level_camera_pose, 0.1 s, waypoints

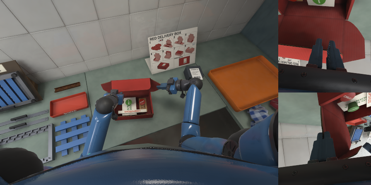R 131 704 437, -77 57 29, -35 0 -94, 2. L -119 657 353, 10 76 64, -99 3 12, 15. Base. Head -5 61. Camera 888, 0 87 49, 100 0 0
R533676359423557529465500406002 L470664338510576564401503512015 B500500500 E500500

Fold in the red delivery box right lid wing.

R533676359423557529465500406001 L458662334521580556402513518045 B500501500 E499500
